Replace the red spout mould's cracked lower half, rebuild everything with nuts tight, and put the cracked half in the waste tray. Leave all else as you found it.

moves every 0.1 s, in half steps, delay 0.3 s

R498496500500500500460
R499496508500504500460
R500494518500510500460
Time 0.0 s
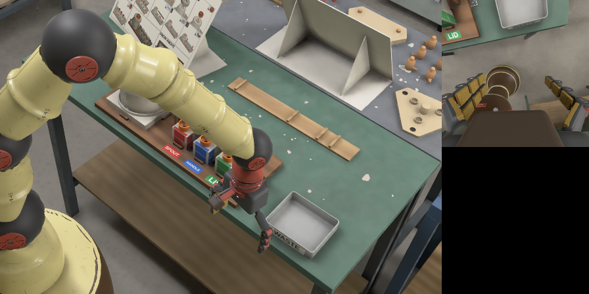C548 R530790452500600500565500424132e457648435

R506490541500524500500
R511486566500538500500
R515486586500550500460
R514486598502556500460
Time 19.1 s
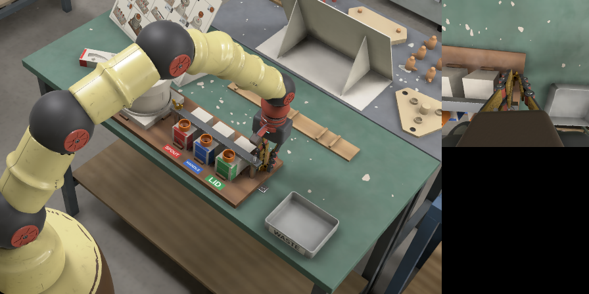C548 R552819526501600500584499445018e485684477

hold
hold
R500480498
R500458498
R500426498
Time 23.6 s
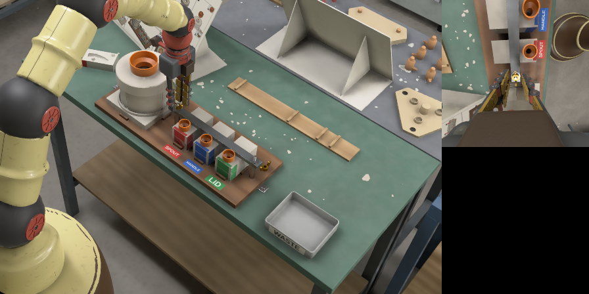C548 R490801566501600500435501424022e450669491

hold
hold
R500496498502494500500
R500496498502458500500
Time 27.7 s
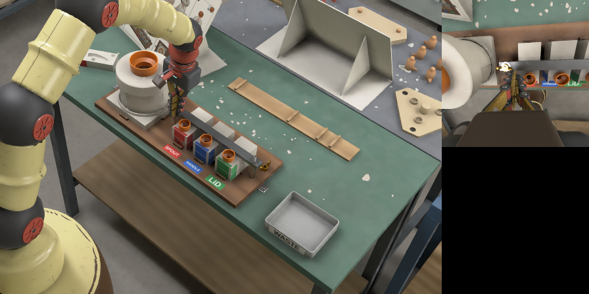C548 R494801559494600506575509435000e453666486

R459492544
R422494514
R414496481
R436496441
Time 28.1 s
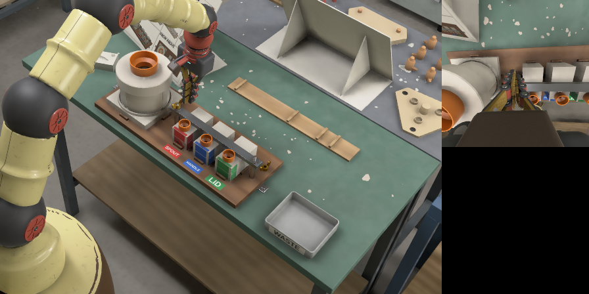C548 R494800573494600506575508435000e455672493

R475494417
R517496415
R549498439
R559498492
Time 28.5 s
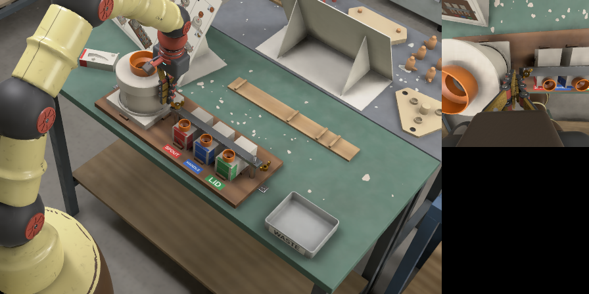C548 R483800563495600507575508435000e448665486

R558498540
R554496564
R547496565
R506496555
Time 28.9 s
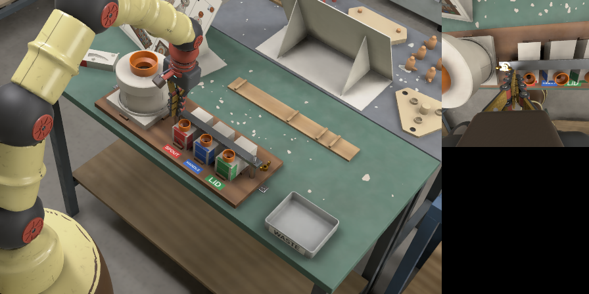C548 R494800559494600506575509435000e453666486

R459492544
R424492514
R413494483
R436498441
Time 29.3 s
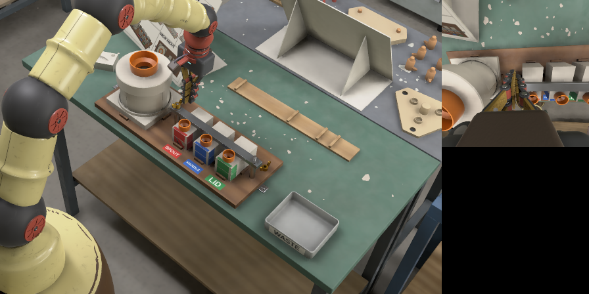C548 R496800572494600505575508434000e455672493

R473496417
R517496417
R548496441
R559498492
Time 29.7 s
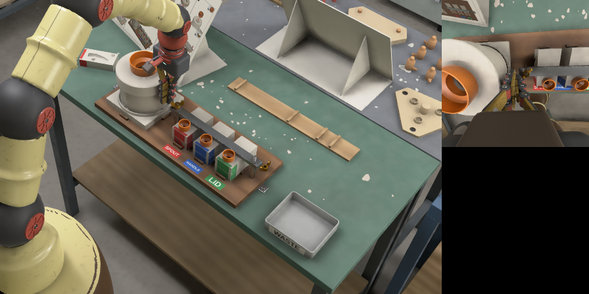C548 R483800563495600507575508435000e448665486

R556498538
R554496564
R547496565
R506496555
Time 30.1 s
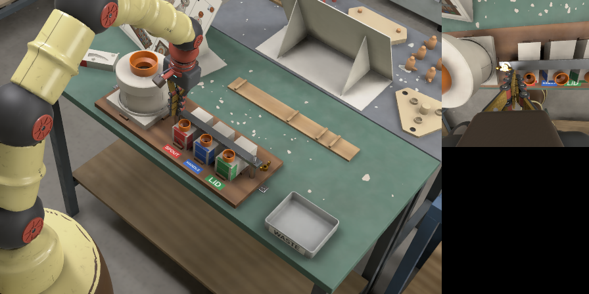C548 R494800559494600506575509435000e453666485

R459492544
R426492512
R421490484
R448474474498500498500
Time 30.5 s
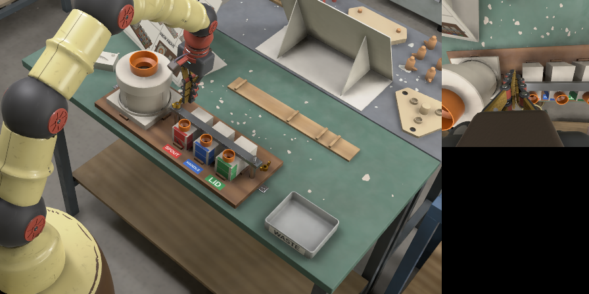C548 R494800572494600506575508435000e455672492

R488454483496502496532
R518464480493512493500
R533486473491522493500
R524496478492532495500
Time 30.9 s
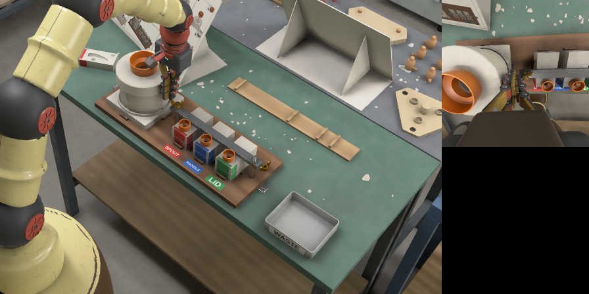C548 R485795569497600505575506434000e448666489

R509496491498534498500
R498496496500522498500
Re506502515
R498496498500502500500
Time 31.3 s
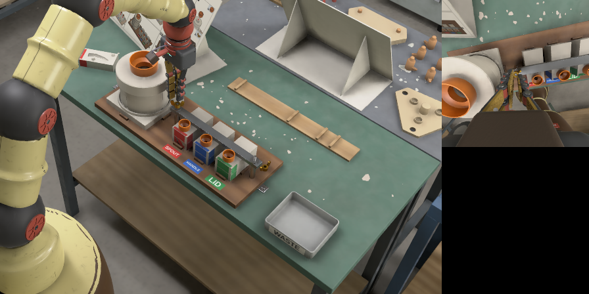C548 R490794566500600501558500419021e449665488

hold
R500498496500502500500
R500496496500514500500
R498498496500530500500
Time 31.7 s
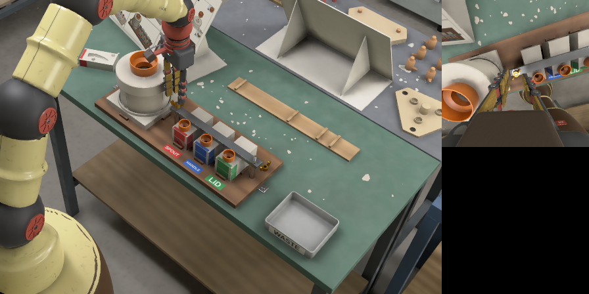C548 R490794566501600500557500418032e449665488

R500500498500552500500
R500504496500568500500
R500510496500558500500
R500518496502534500500
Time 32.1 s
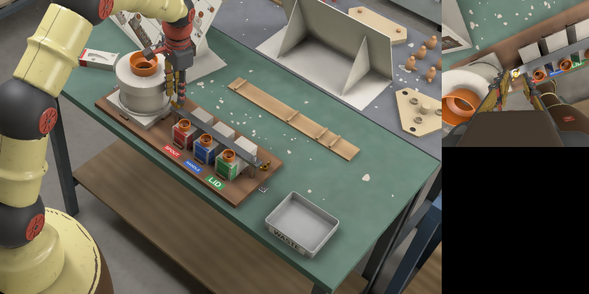C548 R490794565501600500537500407032e449665489

R500522498502514500500
R498520496500504500476
R498512498
R498504498
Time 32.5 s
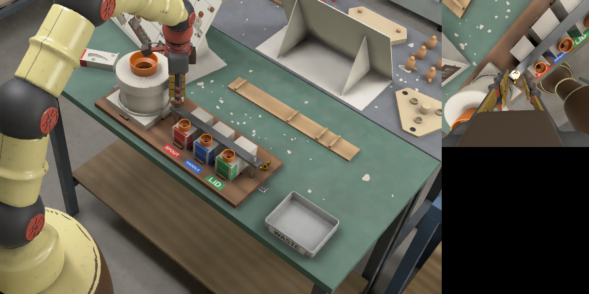C548 R490799565501600500508500400032e450667490

hold
hold
R500496496
hold
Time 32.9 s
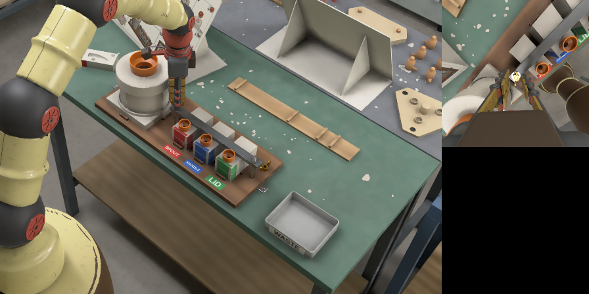C548 R490800565501600500509500400018e450668491

hold
hold
hold
R500496500502492500500
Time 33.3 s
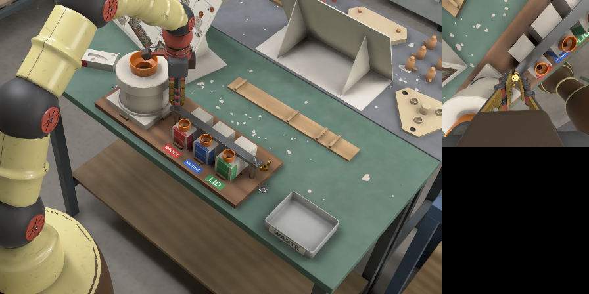C548 R490800565501600500508500400015e450668491

R500494500502452500500
R500494500500410500500
R500494500500388500500
R500494500500382500500
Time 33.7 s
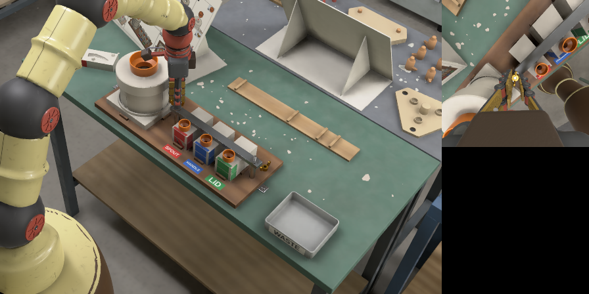C548 R490800565501600500531500405014e450668491

R500494500502382500500
R500494500502382500500
R498494500500382500500
R498494500500382500500
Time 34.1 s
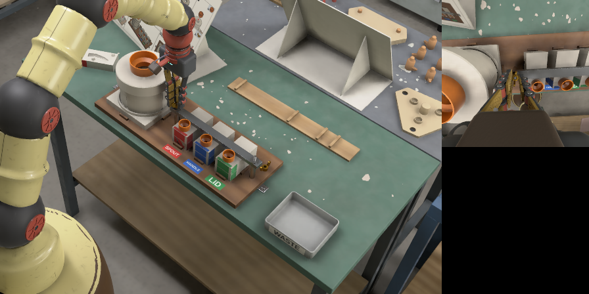C548 R490800565501600500587499451014e450668491

R498494500500382500500
R498494500500382500500
R498494500500382500500
R498494498500382500500
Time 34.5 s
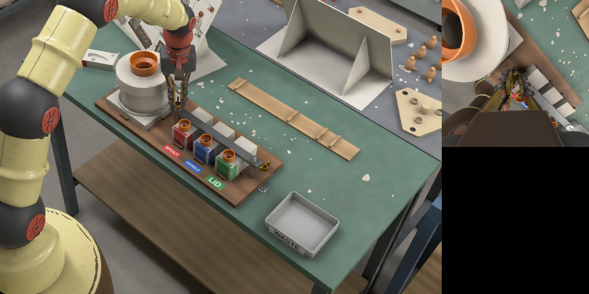C548 R490800565501600500590499544014e450668491

R498494498502382500500
R498492498500390500500
R498486498500430500500
R498480498500474500500
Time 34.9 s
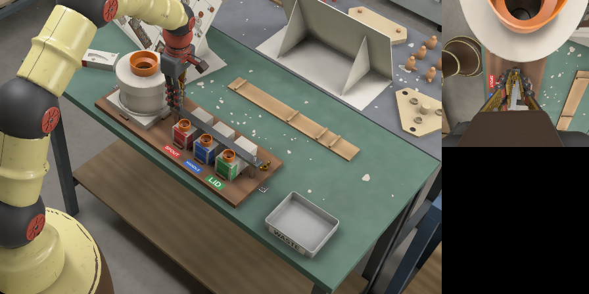C548 R490800565501600500536499593014e450668491

hold
hold
hold
R500484498
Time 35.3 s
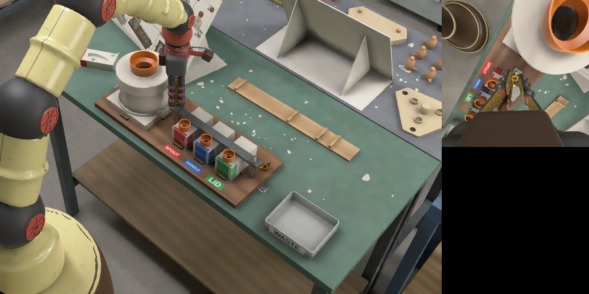C548 R490798565501600500505500600014e449667490

R500474498500506502500
R504476500500532500500
R506488505500560500500
R507494511502582500500
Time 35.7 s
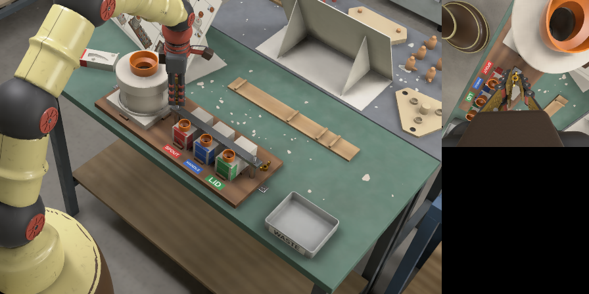C548 R490795566501600500510500600014e449666489

R508496515502596500500
R510496515500602500500
R511494513500604500500
R509496513502604500500
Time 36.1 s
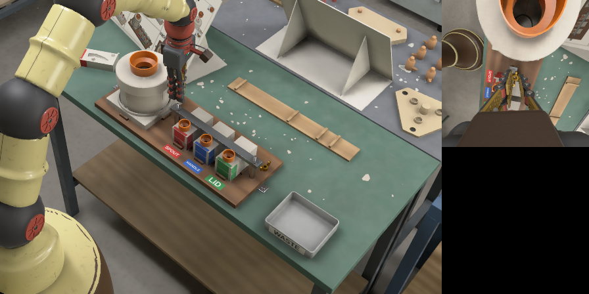C548 R492794569501600500567499575014e450667490

R509496513502602500500
R509496513502602500500
R509498513500602500500
R509504511500592500500
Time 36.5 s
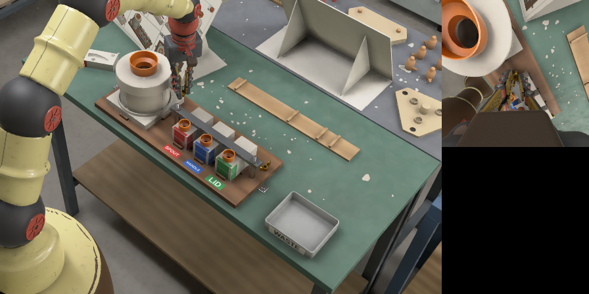C548 R494794572501600500598499518014e451669493

R507512509502576500500
R504524504502546500500
R502526500500518500500
R500516496500504500500
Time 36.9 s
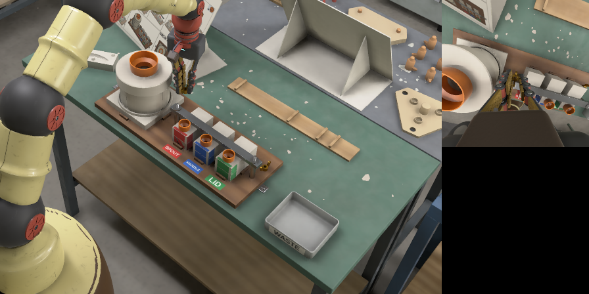C548 R496796575501600500588499453014e453672495

R498504496
hold
hold
R500512496
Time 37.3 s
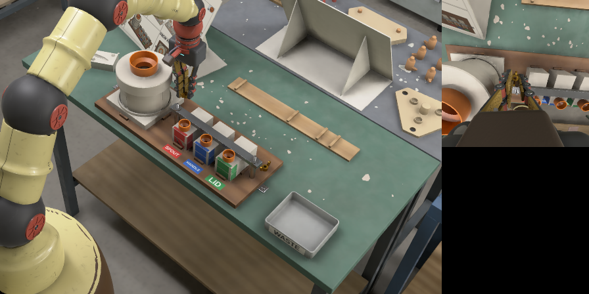C548 R496800575501600500584500445014e453674497

R502532496
R500558496
R500570496
R498562496
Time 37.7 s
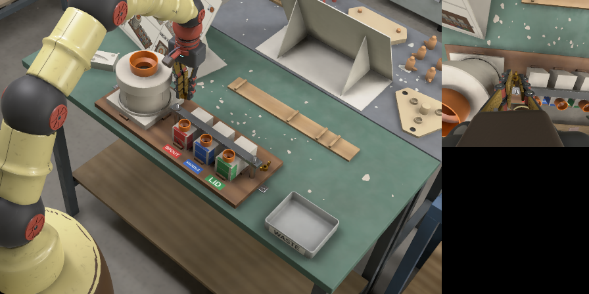C548 R496805575500600500584500446014e454676498

R500538496
R498520496
R498512496502500498515
R500504498
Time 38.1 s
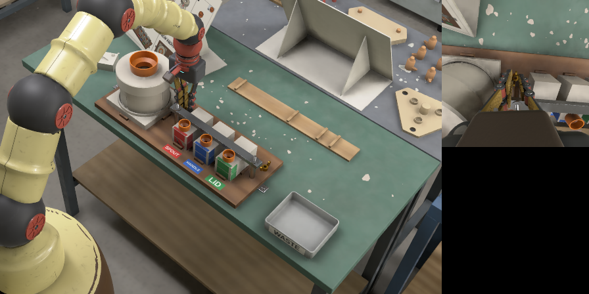C548 R496817575500600500584500446014e456682502

R500500498500500500500
hold
hold
hold
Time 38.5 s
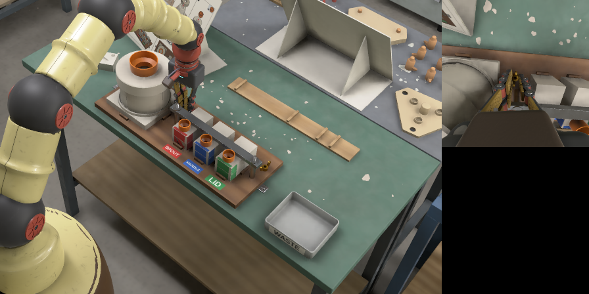C548 R496819575501600500584499446017e456684502

hold
hold
R500482498
R500464498
R500434498
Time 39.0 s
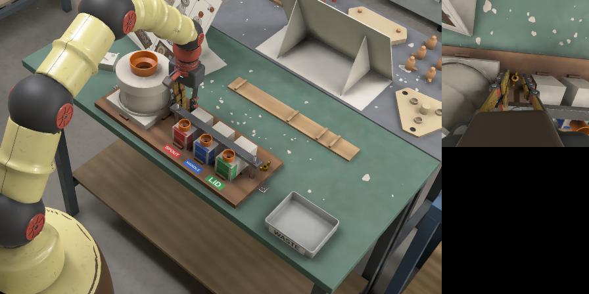C548 R496819575501600500584499446029e457684502

R498414496
R499406494500502500500
R503414492500510500505
R512442481500534500500
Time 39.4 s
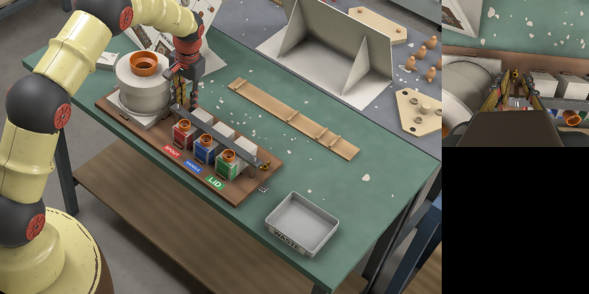C548 R496807575501600501584499446029e454677499

R520470466500558502500
R525492450500580502500
R528494445500592500500
R528496441500598500497
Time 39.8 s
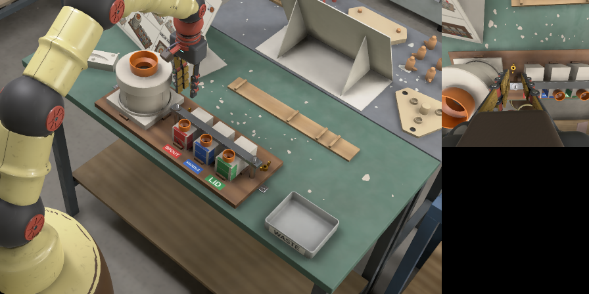C548 R498795571501600501569500428034e453670493

R528496441500598500500
R530498441500598500500
R530496445500596500507
R528498447500590500500
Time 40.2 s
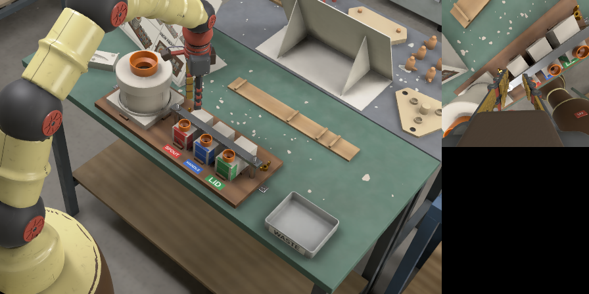C548 R504795559501600501506500400034e455667486

R523500454500578500500
R513510469500552500500
R506516485500526500500
R503512494
